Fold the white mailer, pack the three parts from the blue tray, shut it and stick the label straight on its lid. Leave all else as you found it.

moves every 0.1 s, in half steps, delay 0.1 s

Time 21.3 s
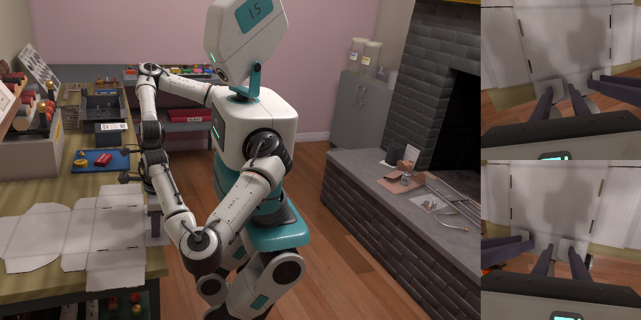C525 R440681523505597477477524594039e422591608 L446682498494597523477477595040e486637421

R498488509 L501488493
R492460515e510474525 L500460484
R479428524500500500500 L492430469500500500500
R461416532501500501500 L483418453497500500500
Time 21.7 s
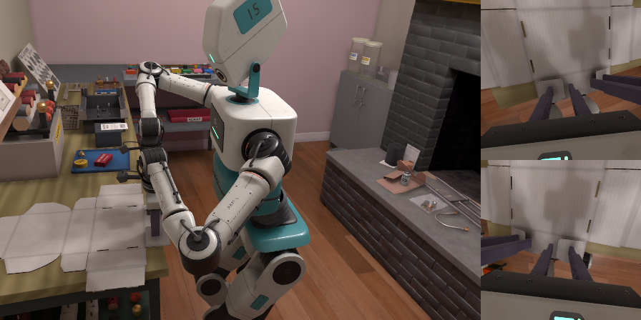C525 R439678525506597477477524594040e423589611 L446678497494597523477476594041e486635420

R430436537506500502500 L459436432494500498500
R405464538509500502500 L435462416491500498500
R389492535510500501500 L421492414490500496500
R386512530511500502500e494514495 L414512419490500496500
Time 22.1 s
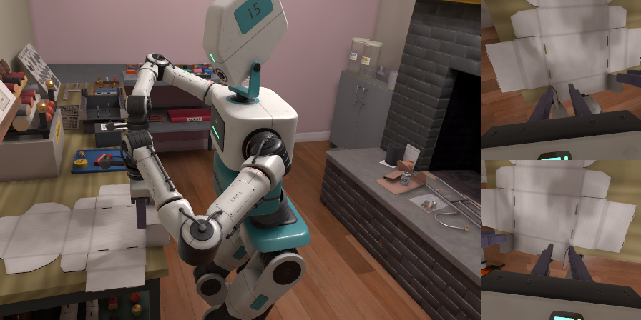C525 R422664533504598481477519595040e426586620 L435664480495598518477481595040e485626417

R385524527511500502500e492510479 L412524422489500498500
R385528524510500504500 L410528421487500499500
R385532524512500505500 L410532423487500499500e465484522
R391540521512500505500 L413538429489500501500
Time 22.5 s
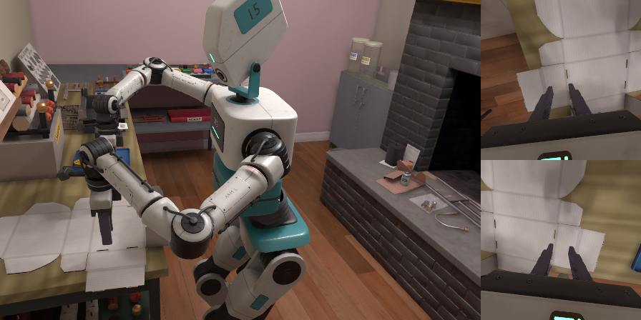C525 R400667539504599488476513596040e424588616 L418668465498599512477488596040e480625420

R417556512 L433556446
R446570503 L456570469496500502500
R473564497502500504500 L475566489
R490546496 L487548499
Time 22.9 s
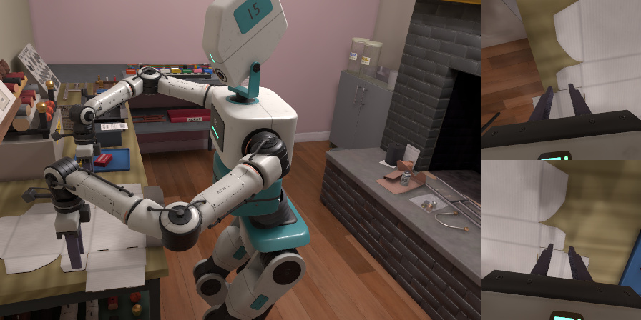C525 R381681543503600493476507597040e421598607 L403681454499600507477493597040e474626426

R497524497 L497526500
hold
hold
R503504487497500500500 L497506513
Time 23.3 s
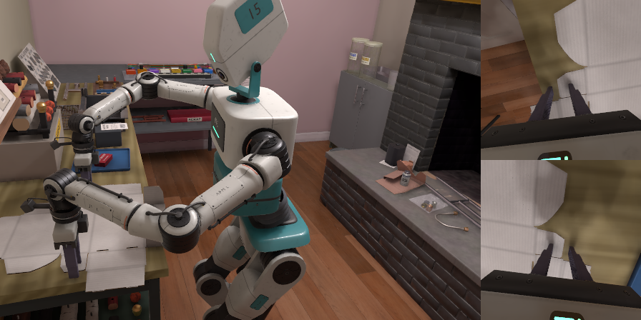C525 R380684542501600494476506597040e420599607 L402685454498600507477493597040e474627426

R506502476496500499500 L493502523504500501500
R507502471494500498500 L493502529
R506502478 L496502520
R505502486497500500500 L498502514500500500500
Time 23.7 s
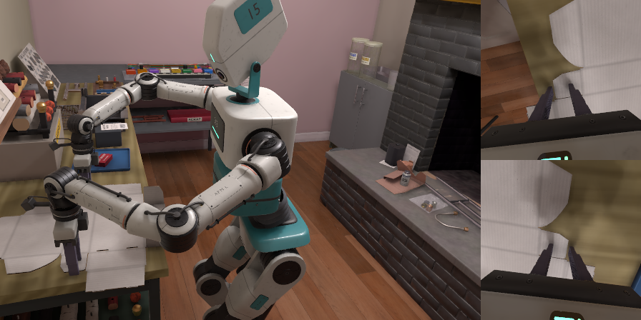C525 R381684539502600493477508597040e420600605 L401684457498600508477492597041e472628428

R504502490500500500500 L498502509499500499500
R504496490507500501500 L498498509494500498500
R504490490511500502500 L498490509490500496500
R505482488506498502500 L498482511493500499500
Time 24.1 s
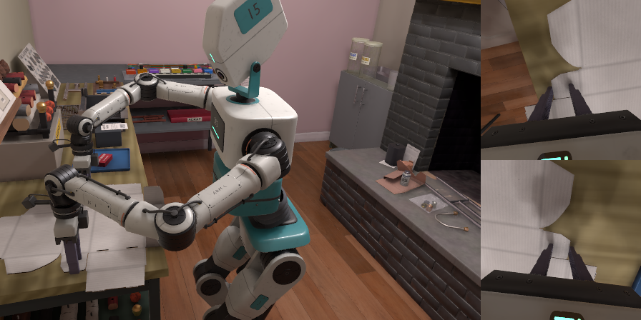C525 R381684539501600496477504597041e420599602 L401684458499600504476496597041e471627429

R505476488 L498476514
R506472484493500499500 L495472517506502502500
R506468481487500497500 L494468519513502503500
R507468480483500495500 L494470522517502505500
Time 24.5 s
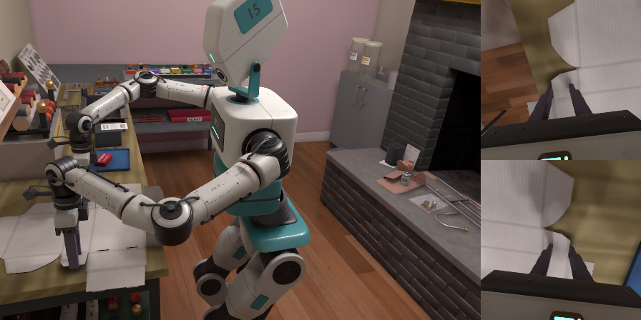C525 R381680538500600500477500597041e420597600 L401680458500600500476500597042e469625430

R506474481480500496500 L495474517519500506500
R500488500480498496500 L500488500519500506500
R497506519483498495500 L504508480517500505500
R495528527488500495500e502516537 L507530474513500503500
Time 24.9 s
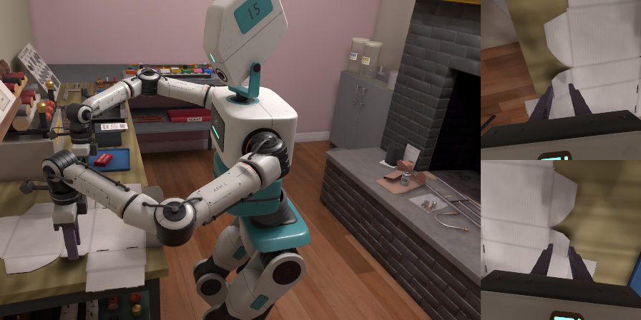C525 R382674536503599487476513596040e421596607 L401675460497599512476488596040e472625428

R494544522 L506544478
R498540509497500500500 L502540489503500500500
R499526501 L501526499e504504498
R500512500 L500510503
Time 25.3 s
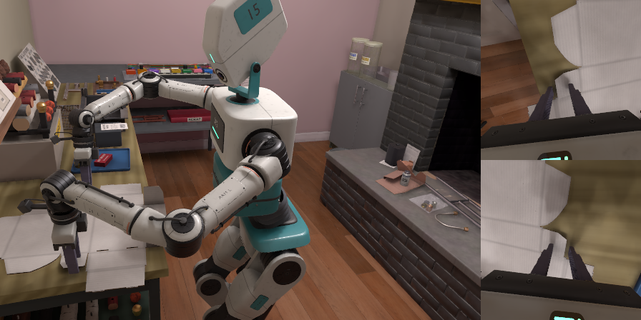C525 R381682540505598482476519595040e421600612 L402682455496598518476481595040e476629425

L500502500
hold
hold
R502502491 L498502509
R503502484 L494502516
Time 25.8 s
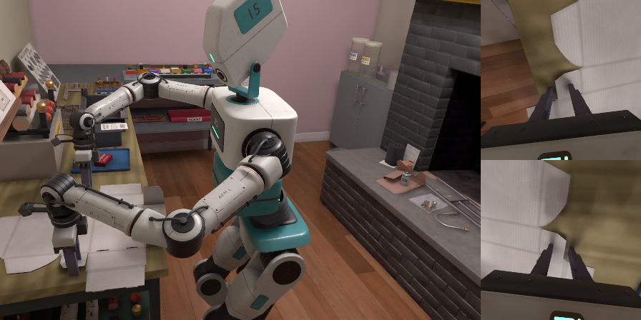C525 R381683540504598482476519595040e421601612 L402684456496598518476481595041e476629425

R503502481497500497500 L494502516501500501500
R502498486494502498500 L495498512504500501500
R501490490490500499500 L498490509509500502500
R504478490486500498500 L496478510514502505500
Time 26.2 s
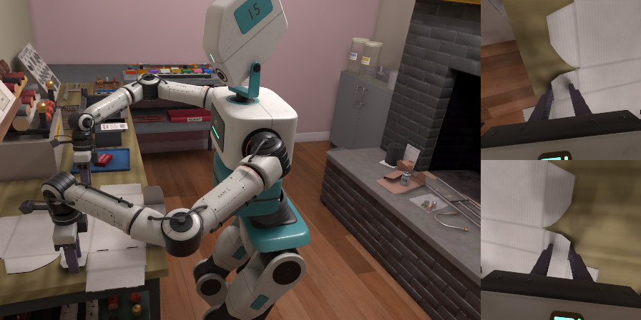C525 R381683538505598481477520595040e421601611 L401683458495598519476480595041e475629425

R505468486483500495500 L497468516517502505500
R506462478483500495500 L494464522517500505500
R508464470487500497500 L492464530513500503500
R509466463491500498500 L491468535509500502500
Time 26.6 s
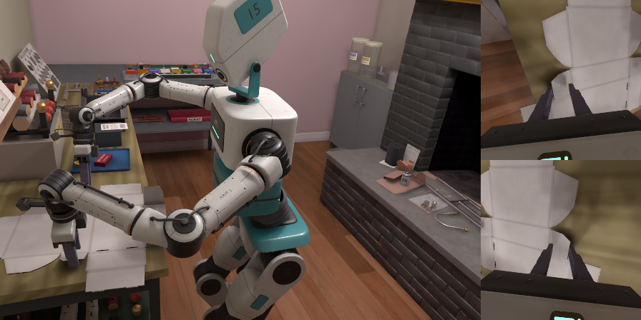C525 R382677536507595471478530593040e422601615 L400677460493595529477470593041e477628424

R509474460 L490474539
R510482458 L490482542
R512490460501500501500 L488490540497500500500
R512494460506500502500 L488496540494500498500
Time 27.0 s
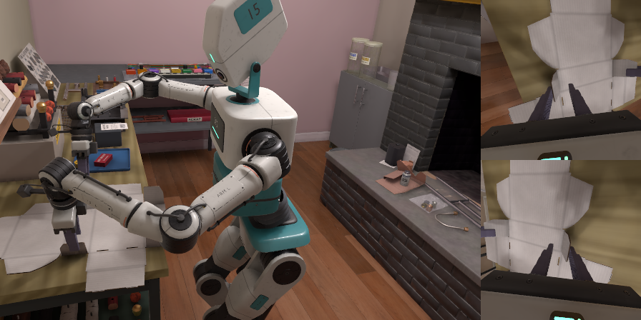C525 R384671528508594467478534592040e421600611 L398672468492594533478466592041e473627427

R510500458 L488500540496500499500
R509506460503500500500 L488506540
R510516461504500501500 L490516539497500500500
R509524463506500502500e499502453 L491524537494500498500
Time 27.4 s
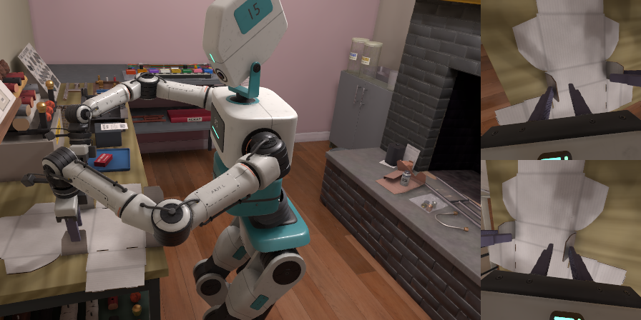C525 R386671519507595471478530593040e420599602 L396671477493595530478470593041e469627432

R508532467506500502500e500504457 L492530533494500498500
R507534474504500501500 L493534526496500499500
R505534483503500500500 L495534517496500499500
R504532490503500500500 L498532509496500499500
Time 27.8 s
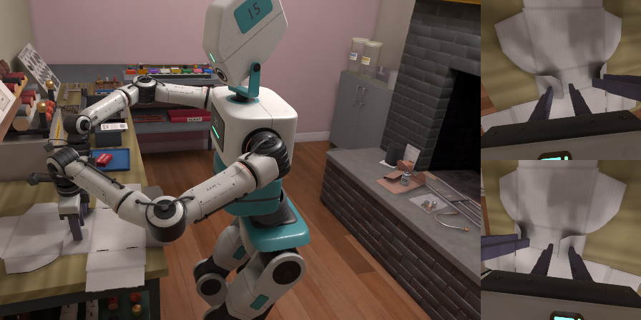C525 R388678511506597475477525594040e420601592 L394678485494597525477474594040e465629438

R500524497501500501500 L499524504
R500516500 L500516500
L500514500
hold
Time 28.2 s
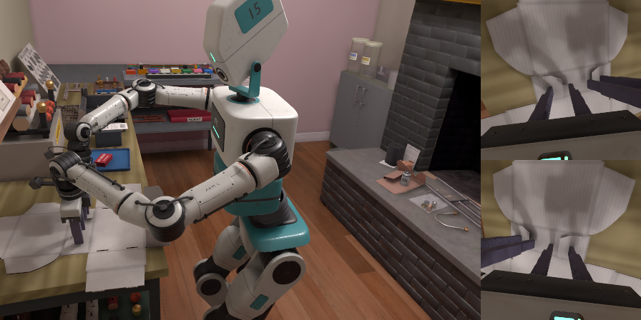C525 R388681510505597476477524594039e420602591 L394681486494597523477476594040e464630439

hold
R499496507502524494500 L505486491496518504500
R499478513505548488500 L512458481491538510500e507472477
R501460517503556487500 L525430474487550518500
R504452517502558489500 L540422476484556518540
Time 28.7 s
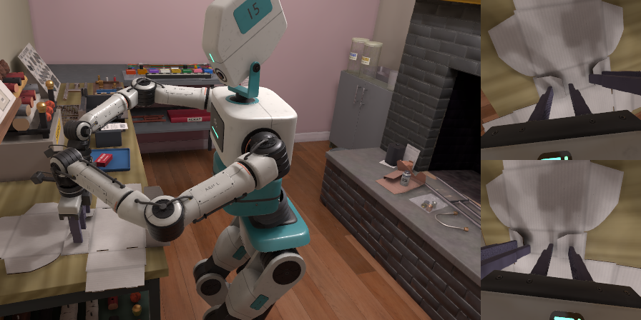C525 R388680512505597478495523597040e420600592 L395678484494598520491479597041e465627437

R507456517503558487500 L558434482484560518540
R511460515503558487500e505462515 L576452492484560518540
R521462513503558487500e508458518 L584472513483560517540
R529466512503558487500 L584488534483560517540
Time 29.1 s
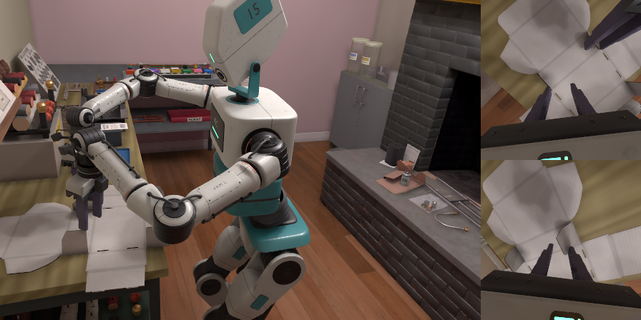C525 R390669516504597478545518588040e422590597 L410663480484598512542495591072e474622424

R535476512505558486500 L582500549483560517540
R539488510505558486540 L581504553483560517540
R537506506503558487540 L580504555484560518533
R534522504503558487540 L579506556485560516500e503494497
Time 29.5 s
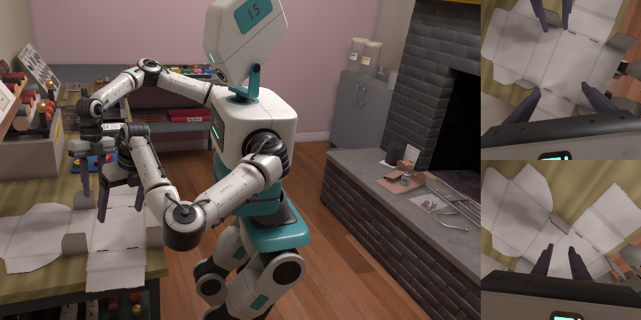C525 R397664518504598479576511564040e423585600 L426662489476597508574513567116e477622422

R528534501506556487534 L577516555484558515500e496500502
R523546499505550488500 L568532550485552514500
R513566498501530493500 L539566532492532509500
R507582498500510497500e492528485 L508592512
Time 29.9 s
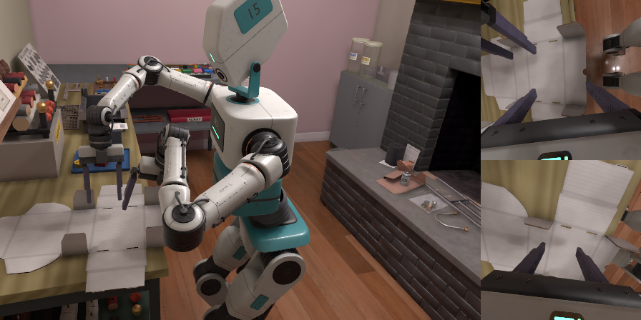C525 R403672518505598480596501528080e423584599 L442666500467594509591530527128e476623423

R501572499e492530485 L495584503501502499500
R500550500e494524492 L493560499
R500530503 L494532498
hold
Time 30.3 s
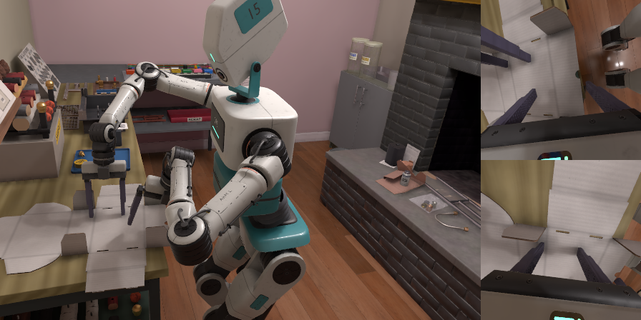C525 R404684517505598479597500523085e422589597 L443683502466594510592531522128e481632422

hold
L497500500
L496500499
L486500498
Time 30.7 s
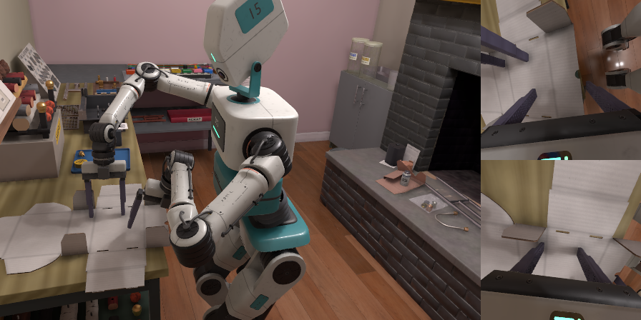C525 R404684517505598479597500523085e422589597 L443684501466594510592531522128e481633422

L476500494
L476500494
L483498495
L490486496
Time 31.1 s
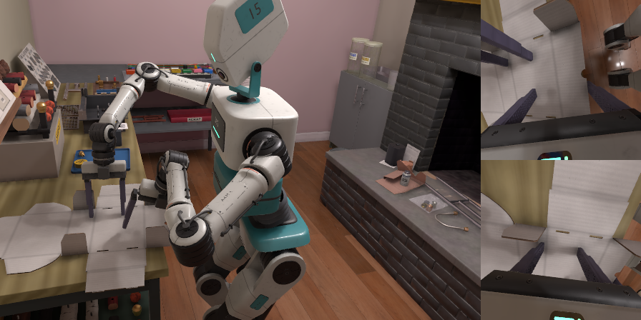C525 R404684517505598479597500523085e422589597 L439684501466594510592531522128e481632422

L490470496
L483462495500500497500
L476460494501500493500
L464458492502498491500
